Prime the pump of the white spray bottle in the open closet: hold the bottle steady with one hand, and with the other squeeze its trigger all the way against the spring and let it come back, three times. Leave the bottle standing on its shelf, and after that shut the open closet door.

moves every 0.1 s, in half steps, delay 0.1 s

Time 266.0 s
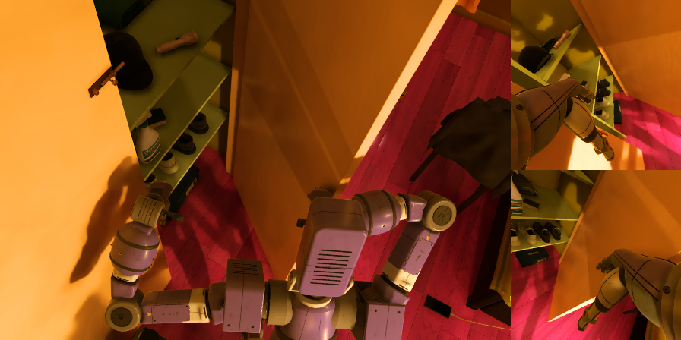C560 R570814391500600500505500600096t515488623i521606624m504606625r487607622e643771377 L457821397500600500495500400096t515512623i521394624m504394625r487393622e437821319

hold
Lt500501499i500498499
Lt500508497i500491496m500495498r500498499
Lt499515492i500485492m500486492r500491495
Lt501520487i500480486m500484489r500485490
Lt501516487i500482486m500485489r500483488
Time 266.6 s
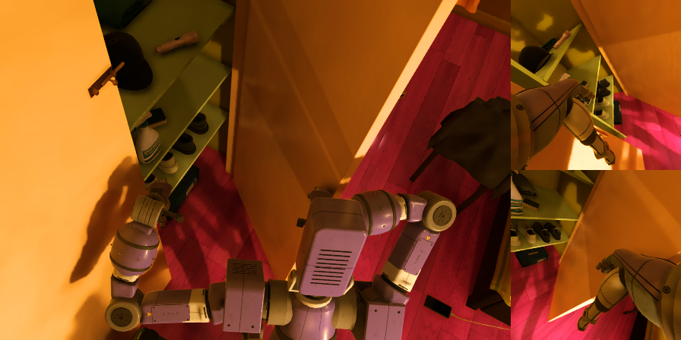C560 R570814391500600500505500600096t515488623i521606624m504606625r487607622e643771377 L457821397500600500495500400096t515520620i521388622m504388622r487390620e437821319

Lt500510491i500489489m500491492r500489492
Lm500493493r500492494
L500500500t499501498r500495495
Lt500500499m500497498r500496496
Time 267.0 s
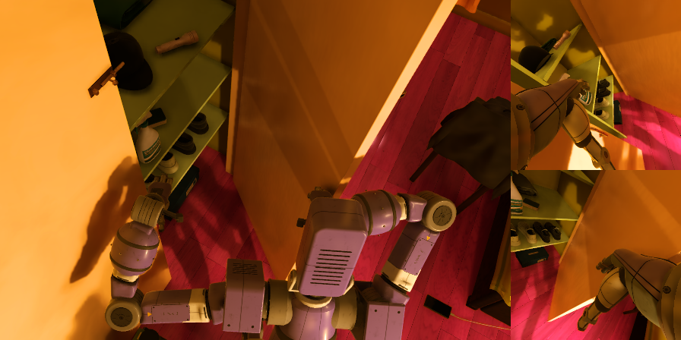C560 R570814391500600500505500600096t515488623i521606624m504606625r487607622e643771377 L457821397500600500495500400096t515536607i521371608m504372610r487373608e437821319

hold
Le500510508
Le501518516
Le501520516
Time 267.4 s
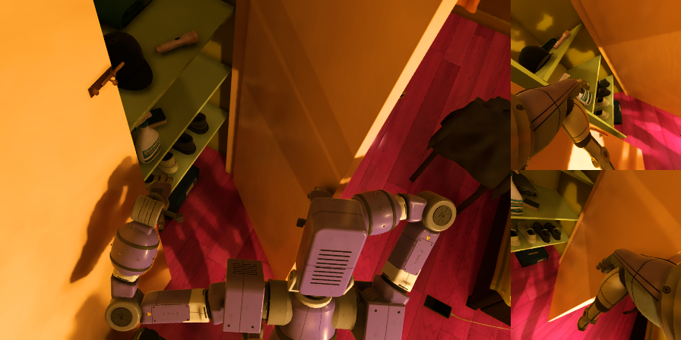C560 R570814391500600500505500600096t515488623i521606624m504606625r487607622e643771377 L457821396500600500495500400096t515536606i521370607m504369608r487369604e437822320

Le501518516
Le503516520
Le503518520
Le503516520
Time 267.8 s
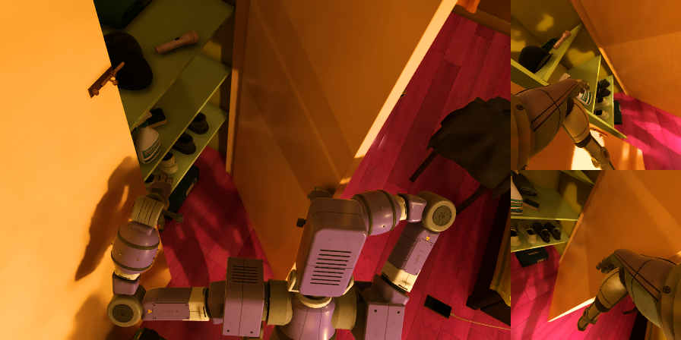C560 R570814391500600500505500600096t515488623i521606624m504606625r487607622e643771377 L457821396500600500495500400096t515536606i521370607m504369608r487369604e437825323

Le503518520
Le503516518
R498510500500498500500 L502502504504500498500t500496505i500506505m500505505r500505505e505520516
R490534500498492500500 L506506510510498496500e506528508
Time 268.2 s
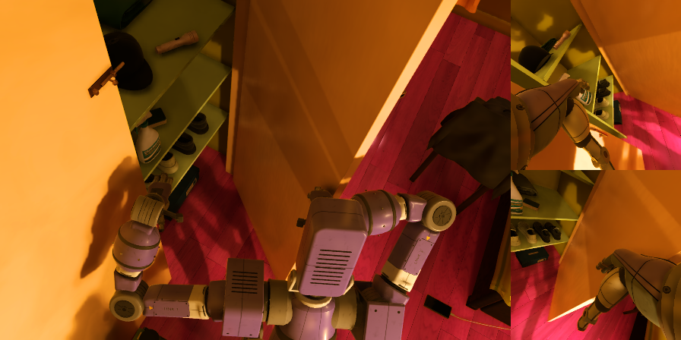C560 R570814391500600500505500600096t515488623i521606624m504606625r487607622e643771377 L457821397500600500495500400096t515536606i521370607m504369608r487369604e438829327

R480562501498486502500 L511510518520494493500t500496504i500506505m500505505r500505504
R472588501496480504500 L515514523527492489500t500497503i500505504m500505504r500505504
R470602497494478508500 L519518527531490486500t500497503m500504503
R468610496490478510500e498568536 L519518529535490486500t500497502
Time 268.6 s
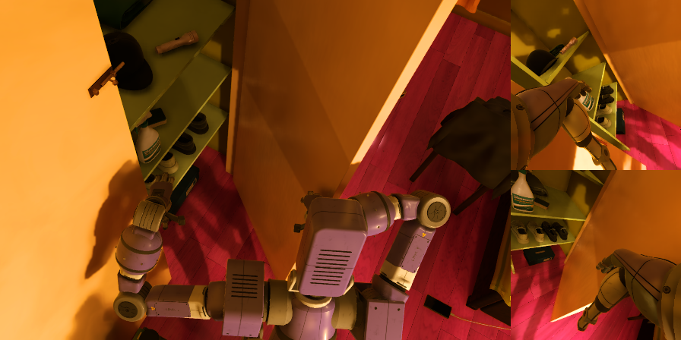C560 R566825391499600499496501600096t515488623i521606624m504606625r487607622e642777382 L459823400505599512499513401096t515531612i521377613m504376614r487375610e440837328

R468608494487482517500 L519516529535490486500t500499500
R465608488483484521500 L519518527535490484500t500497501i500503502m500502501
R469598483479488527500 L519518527535490484500t500499500i501500500m500501500
R475582481475494529500 L517520527535490486500i500499499
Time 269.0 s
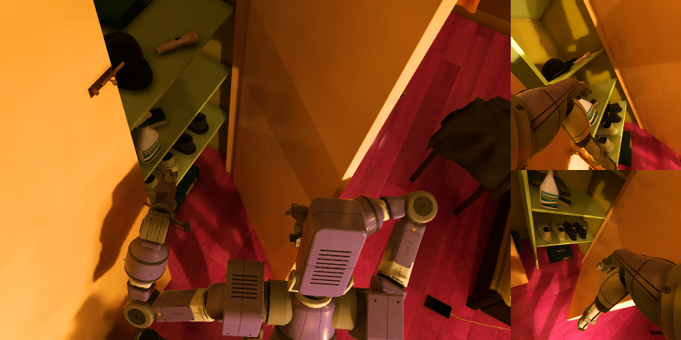C560 R559847389490599489481509598096t515488623i521606624m504606625r487607622e642793389 L463826407513592537509536407096t515528614i521380615m504379616r487378612e446851326

R481566481473500531500 L517520527537490486500
R485548481473504531500 L517518525535490486500m500499500
R487540479473504531500e543564480 L519518525535490486500
R489534478473506529500e537558476 L519518527535490486500
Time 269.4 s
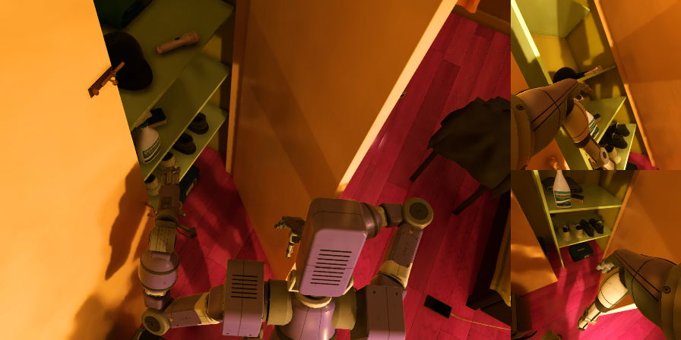C560 R553861385469591471476522595096t515488623i521606624m504606625r487607622e649811388 L467830414518578560520557420096t515527614i521379614m504379616r487378612e458868323

R489534480473508529500e535556474 L519520527535492486500
R489534480473508529500e535558470 L519520527535492486500
R489536478473506529500 L519522527535490484500
R489534478473506529500 L519520527535490484500
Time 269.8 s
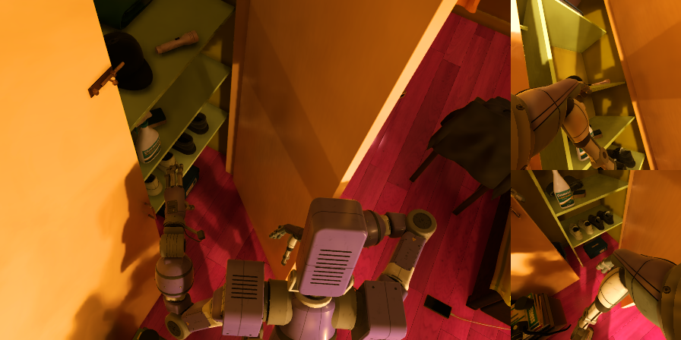C560 R550868379448573456474536590096t515488623i521606624m504606625r487607622e658825382 L472833421520556581532574441096t515527614i521379614m504378616r487378612e482884322

R489536478473506529500 L519522529535490486500
R489536478473506529500 L517522529535490486500e584526494
R489536477473508527500 L519522529535490484500e574518492
R489536477473508527500 L521522529535490484500
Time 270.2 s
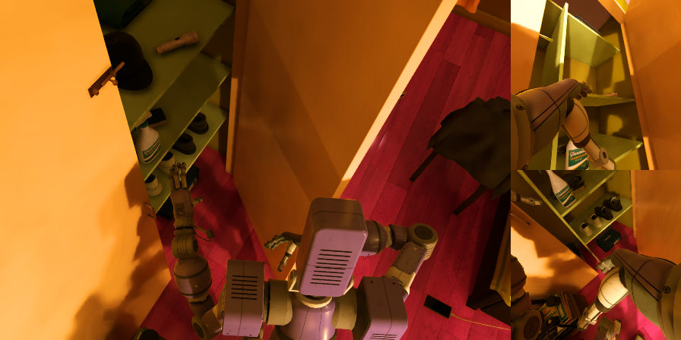C560 R547875374433551446469547583096t515488623i521606624m504606625r487607622e662837374 L476836427519531593544582464096t515527614i521379614m504378616r487378612e500890321

R487536477475506529500 L519520531535488486500
R487538477475506529500 L518520535535488484500
R489532478477506523500 L514520537533486482500
R491524484483506517500 L512518539529484481500
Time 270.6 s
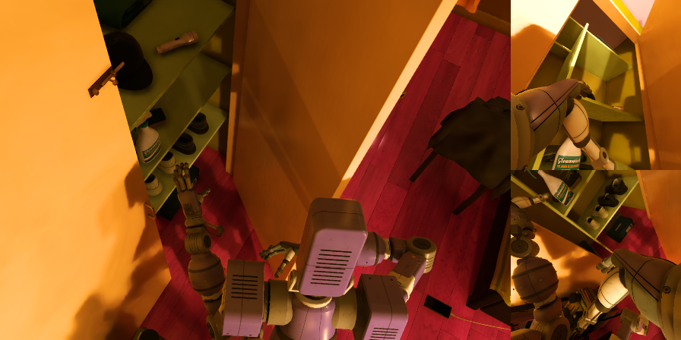C560 R544881370424530442463553576096t515488623i521606624m504606625r487607622e664844369 L479839433514509599553583485096t515527614i521379614m504378616r487378612e506891321

R494514490490504510500 L506516542527480479500
R498506496 L500512544523478477500
R500502500498500502500 L494510544519476475500e549496564
L490506543515474475500e543492566
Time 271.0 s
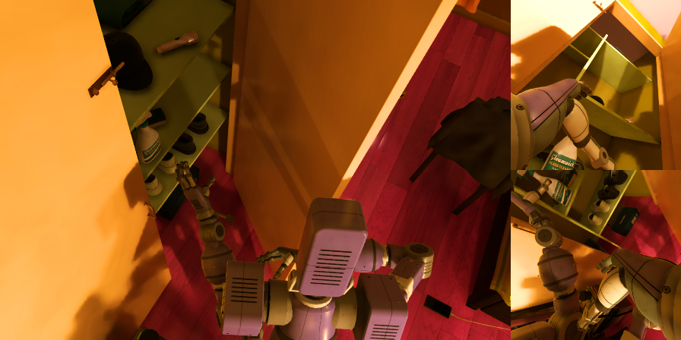C560 R543884367420518442460556573096t515488623i521606624m504606625r487607622e664848366 L480842442500488599566575509096t515527614i521379614m504378616r487378612e514892330

L484504543509472474500e541488568
L480500541505472472500e543482570
L476498541503472470500e539478570
L474496539501474470500e531474571
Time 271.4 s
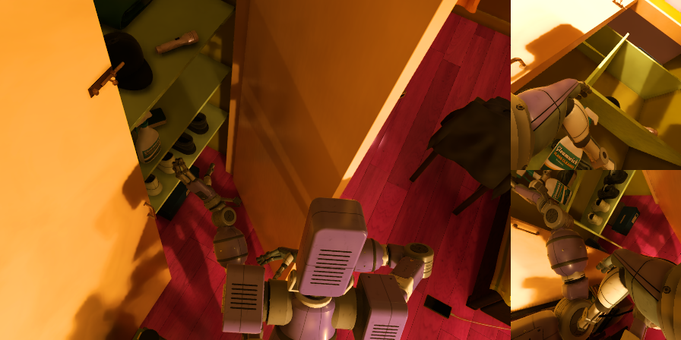C560 R543884367420517442460557572096t515488623i521606624m504606625r487607622e664848366 L476842450479483596575560528096t515527614i521379614m504378616r487378612e522889343

L472496537497474472500e521472569
L472494537497472472500e509468572
L472494539497472470500e499464572
L472494539499474470500e489460573
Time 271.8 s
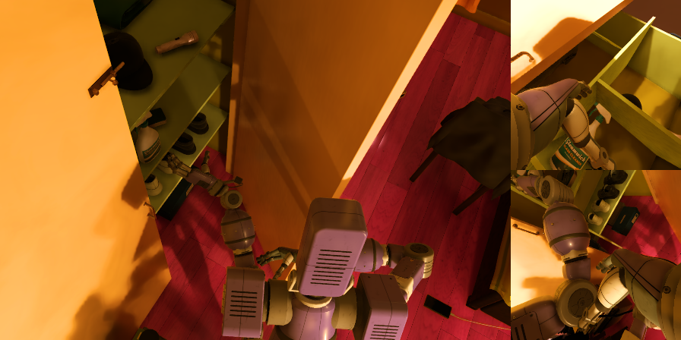C560 R543884367420517442460557572096t515488623i521606624m504606625r487607622e664848366 L469842459455491589579543544096t515527614i521379614m504378616r487378612e526882362

L472494539499474472500e485456573
L472494537497476472500e483452571
L475494531497480476500e485452561
L481494523497484482500e488460547
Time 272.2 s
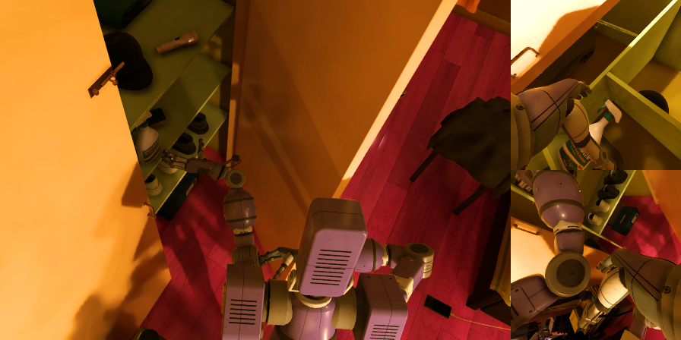C560 R543884367420517442460557572096t515488623i521606624m504606625r487607622e664848366 L463841466441501581577529557096t515527614i521379614m504378616r487378612e523875373

L489498515499490488500e491476528
Le495488514
hold
L500500500
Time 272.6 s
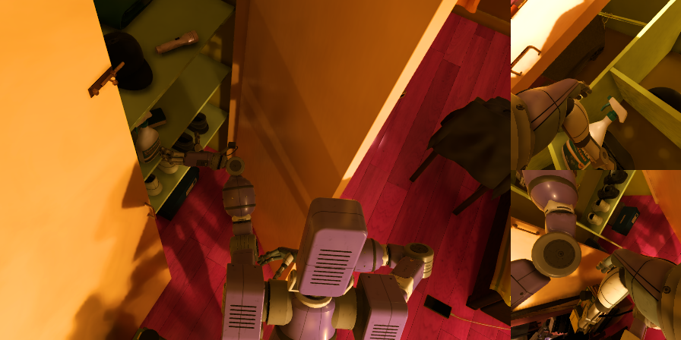C560 R543884367420517442460557572096t515488623i521606624m504606625r487607622e664848367 L460841469435507575575522563096t515527614i521379614m504378616r487378612e521869380

hold
R500502498 L500504500
R500512498e502528490 L500514500e514512501
R500526498e501556480 L500530500498500500500e522526503
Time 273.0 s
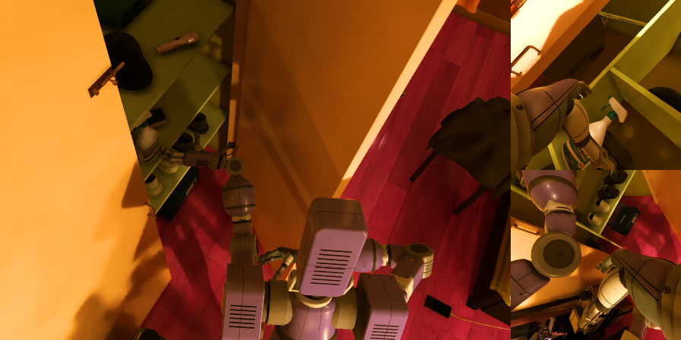C560 R543884367420517442460557572096t515488623i521606624m504606625r487607622e664848366 L460841469435507575575522563096t515527614i521379614m504378616r487378612e521869379

R500542500e501576474 L500544500e524538503
R500550500498500500500e499578472 L500550500e520542501
R500558500e497578474 L500556500e518544501
R500548500e499566480 L502548500e514542501
